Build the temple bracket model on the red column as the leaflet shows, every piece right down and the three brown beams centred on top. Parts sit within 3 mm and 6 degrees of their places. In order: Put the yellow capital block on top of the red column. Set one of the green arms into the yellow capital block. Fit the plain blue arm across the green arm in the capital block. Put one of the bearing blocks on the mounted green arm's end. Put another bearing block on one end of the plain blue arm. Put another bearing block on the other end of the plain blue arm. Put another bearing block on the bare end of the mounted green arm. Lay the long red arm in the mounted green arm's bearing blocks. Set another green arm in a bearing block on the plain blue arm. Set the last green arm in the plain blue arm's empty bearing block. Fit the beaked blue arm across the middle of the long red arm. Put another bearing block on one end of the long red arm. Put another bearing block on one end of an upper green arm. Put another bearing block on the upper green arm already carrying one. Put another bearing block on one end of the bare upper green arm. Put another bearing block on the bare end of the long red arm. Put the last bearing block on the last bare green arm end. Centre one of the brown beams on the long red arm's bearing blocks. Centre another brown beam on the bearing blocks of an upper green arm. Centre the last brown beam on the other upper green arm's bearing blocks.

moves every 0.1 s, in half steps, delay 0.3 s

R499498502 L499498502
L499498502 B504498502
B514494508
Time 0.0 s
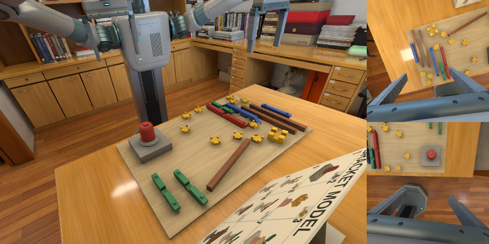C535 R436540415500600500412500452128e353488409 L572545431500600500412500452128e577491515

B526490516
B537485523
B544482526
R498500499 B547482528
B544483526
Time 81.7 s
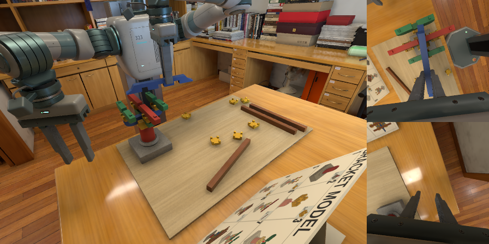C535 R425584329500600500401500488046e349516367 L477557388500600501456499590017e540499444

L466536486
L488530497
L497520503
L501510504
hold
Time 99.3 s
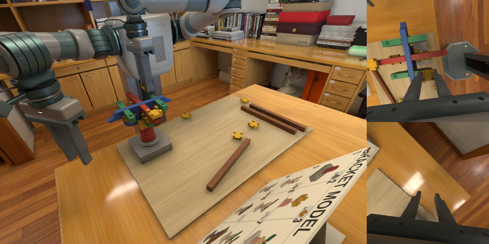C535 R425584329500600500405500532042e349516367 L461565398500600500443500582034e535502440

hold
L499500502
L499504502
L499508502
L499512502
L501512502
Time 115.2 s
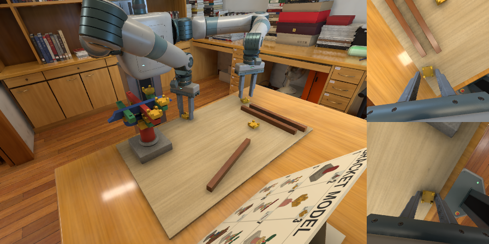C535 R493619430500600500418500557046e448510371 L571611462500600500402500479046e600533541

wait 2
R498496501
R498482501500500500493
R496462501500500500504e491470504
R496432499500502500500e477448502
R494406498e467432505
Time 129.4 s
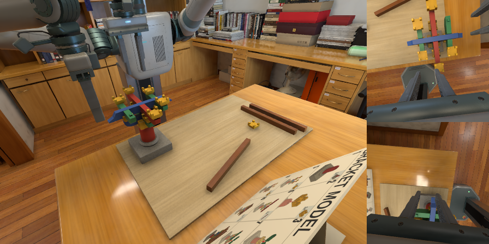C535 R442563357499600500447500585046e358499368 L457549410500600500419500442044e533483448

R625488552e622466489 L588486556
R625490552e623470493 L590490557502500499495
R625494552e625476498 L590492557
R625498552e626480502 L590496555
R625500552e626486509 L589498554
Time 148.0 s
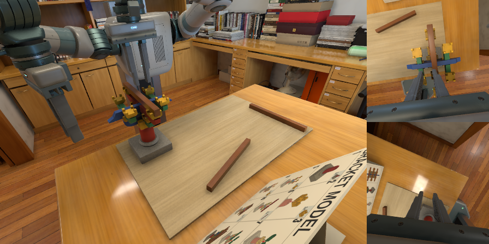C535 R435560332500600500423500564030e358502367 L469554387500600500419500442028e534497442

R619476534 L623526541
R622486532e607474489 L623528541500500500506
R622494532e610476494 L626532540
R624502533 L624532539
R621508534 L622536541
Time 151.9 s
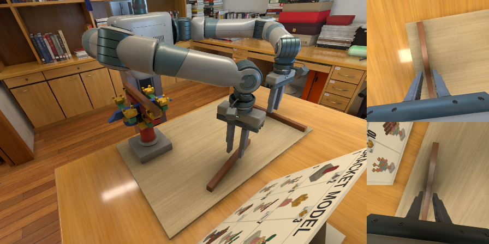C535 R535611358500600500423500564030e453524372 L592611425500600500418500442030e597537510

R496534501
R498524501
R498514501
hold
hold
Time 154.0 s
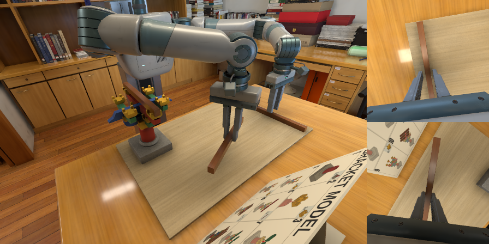C535 R528590359501600499411501545017e443510368 L592611425500600500418500442030e597537510

R401410520501458502500
R395418520502458501500
R390426521502458501500
R386432522501458502500
R381438522501458502500e395478495
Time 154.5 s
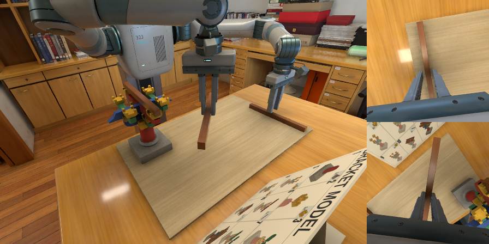C535 R508569363501600499401501514017e423497365 L592611425500600500418500442030e597537510

R379446524501458502500e392482499 Le498494493
R375454525501458502500e385490501
R373462524501458502500
R371468524501458502500
R371476524501458502500
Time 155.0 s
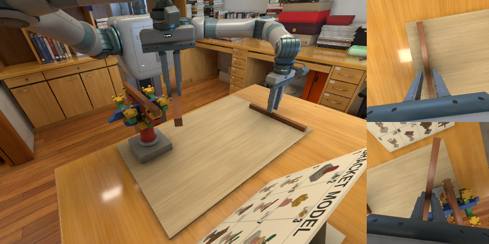C535 R483556367501600500402501482017e397492363 L592611425500600500418500442030e597536510

R370486526501458502500
R376502525501462502500e388530514
R388522522502468501500e398534517
R416534518502476501500e424536512
R449542511501486502500
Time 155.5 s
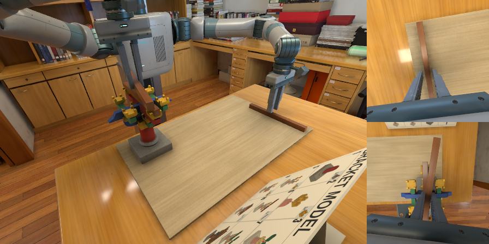C535 R453552372501600500414500449017e371496365 L592611425500600500418500442030e597536510

R477538506
R493528502499498502500
R499514504
hold
hold
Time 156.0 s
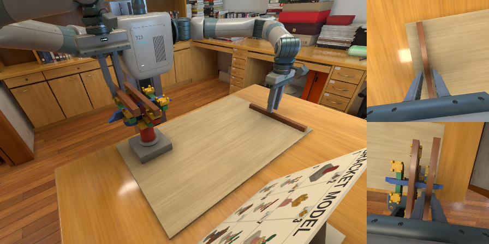C535 R444560374500600500418500442017e360502366 L592611425500600500418500442030e597536510

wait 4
R501498502
hold
hold
hold
R498502506 L498510501500498500500
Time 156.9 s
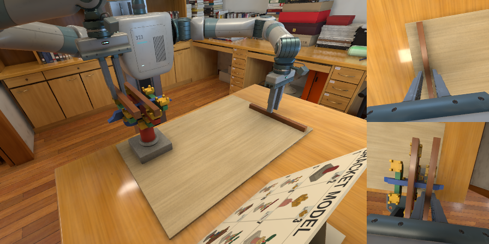C535 R444560374500600500418500442017e360502366 L592611425500600500418500442030e597536510

R496504507 L498524501
R496506507 L498534501
R497506503 L499534502
R499506502 L499526502
R499506502 L499514502
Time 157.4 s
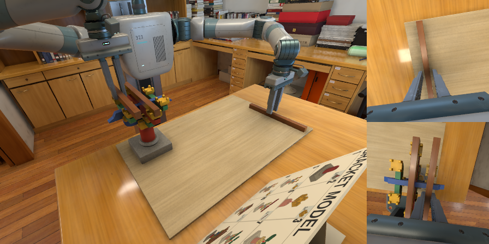C535 R444561375500600500418500442017e360503366 L591616425500600500419500441030e597538509

R499508502
R499510504
R497510503
hold
hold
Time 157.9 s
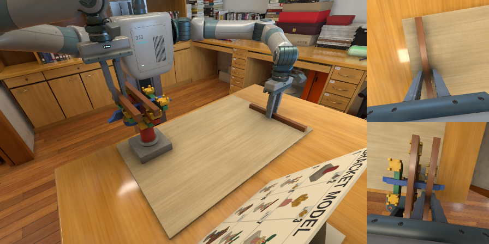C535 R444563375500600500418500442017e360504366 L591618425500600500419500442030e597539509

hold
R499498502
hold
L499500502
L501500502
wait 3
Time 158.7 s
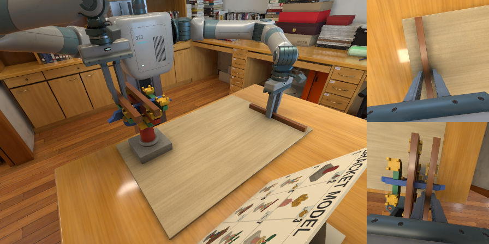C535 R444564375500600500418500442017e360504366 L592619425500600500419500442030e597540509

R499498502500500500511 L499498502500500500479
hold
hold
L498498501
R499496502 L498496501
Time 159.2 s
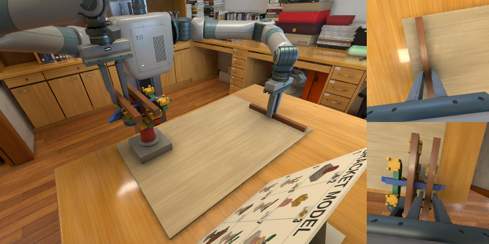C535 R444564375500600500418500442028e360504366 L592619425500600500419500442017e597540509

R499486502 L498480501
R498472499 L494458500
R491458493 L476428495
R480450484500500500506 L453408491
R458448465e467494515 L426400481e492450469
R440452448500500500540e453504520 L407404478
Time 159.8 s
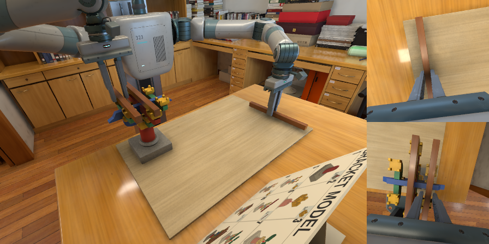C535 R443559374500600500419500442028e359503366 L590611424500600500419500441017e597537510

R427460434500500500540e444514522 L393414474
R421468428500500500540e444520522 L387420472
R417476425498500499540 L385428472
R417482425498500501525 L383432471
R422492430 L380438470
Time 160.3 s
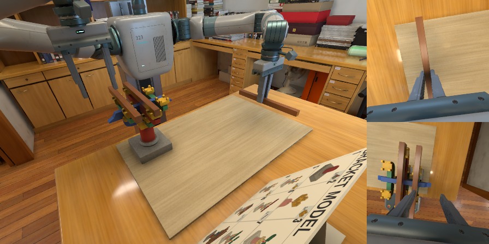C535 R431551363500600501419501442103e349505370 L571593419500600500419500441017e595527501

R433500437 L378438469
R450508455 L378442469e454460420
R468512472 L376444469e448458419
R485508487 L376448469e444460420
L375450471e436460417
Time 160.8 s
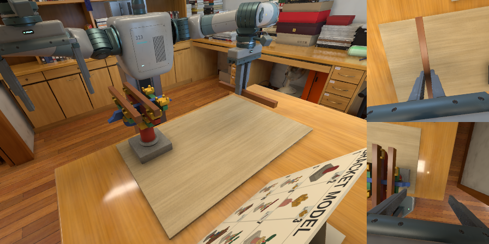C535 R415550347500600501419501442128e340511374 L544579412500600500419500441017e587518485

L375452471
R501498504500500500500 L374452468
L372454468499502502500
L372456468
L371460470
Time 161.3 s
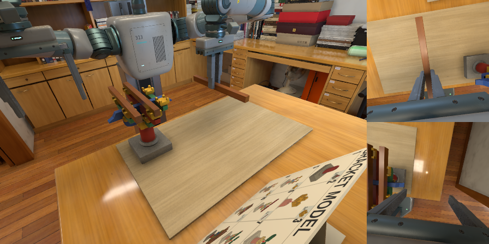C535 R413551345500600500419500442128e339512374 L517568404500600500419501441017e573509467

L371462470
L371466470e398468436
L372468468
L380476470
L391484473
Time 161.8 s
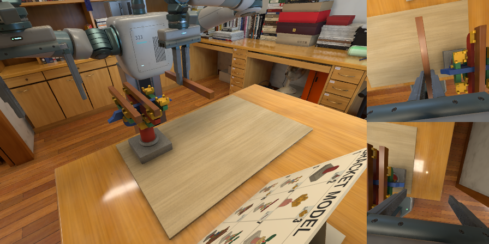C535 R413551346500600500419500442128e339512374 L486559395500600501418501442017e553502450

L424502483
L455514491
L482520499
L495516503
hold
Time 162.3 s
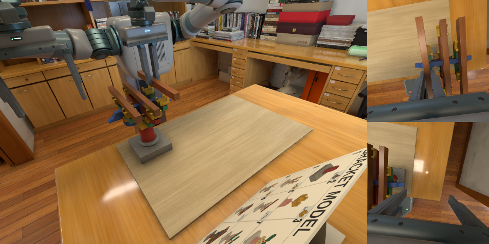C535 R413551345500600500419500442128e339512374 L467559390500600500419500442017e535499441

R499498502 L499502502
hold
hold
hold
hold
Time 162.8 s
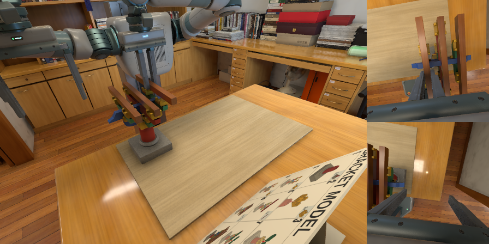C535 R413551345500600500419500442128e339512374 L467561390500600500418500442017e535501440

hold
R501496504 L501498504
R503496505 L503498505
hold
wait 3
L499500504
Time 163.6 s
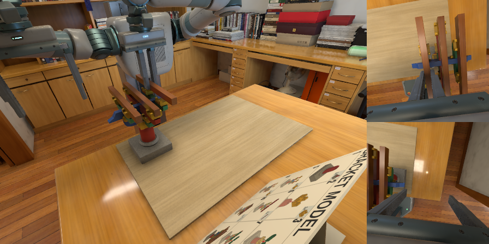C535 R414551346500600500419500442128e339512374 L467561390500600500418500442017e535501441

L499504504
L499508504
L499512502
L501514502
L501514502
L501508504
L499504504
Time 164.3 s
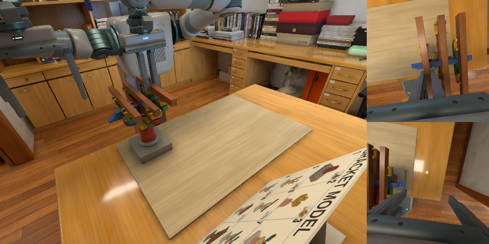C535 R414551346500600500419500442128e339512374 L467563390500600500418500442017e535502440

hold
hold
hold
L501498502500502500511
hold
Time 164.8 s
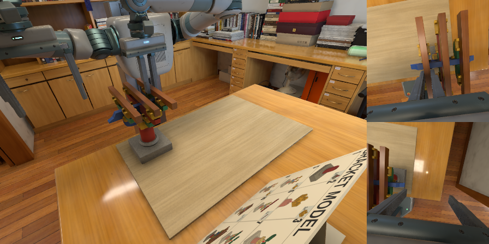C535 R414551346500600500419500442128e339512374 L467564390500600500418500442017e535503440

hold
hold
L501496504
L501482504
L503462505
L517442513
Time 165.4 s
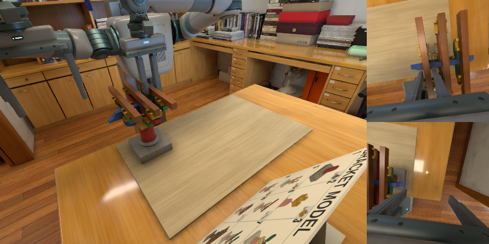C535 R414551346500600500419500442128e339512374 L467564390500600500418500443028e535503440

L539432525498500499528
L567434542e556462543
L592446555500500500540
L607460564500500500540
L612476567502500501540
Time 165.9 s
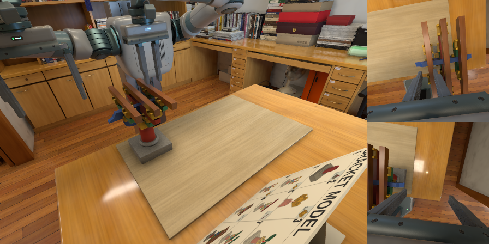C535 R414551346500600500419500442128e339512374 L472553393500600500418500443056e540497444

L608490566502500499532
L601502562
L576512548
L551516533
L524514517500498500500
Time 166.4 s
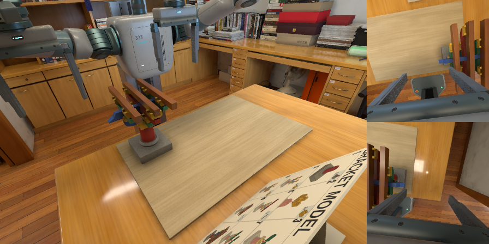C535 R414551346500600500419500442128e339511374 L495549407500600500418500443128e561496460

hold
L503500503
L501498502
hold
hold
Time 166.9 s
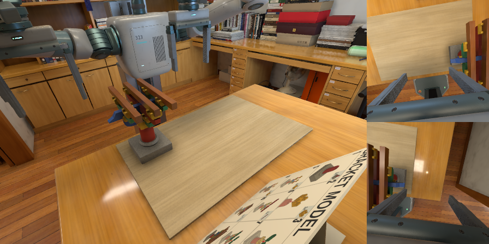C535 R414551346500600500419500442128e339512374 L502551411500600500418500442128e567498464

hold
hold
hold
hold
hold
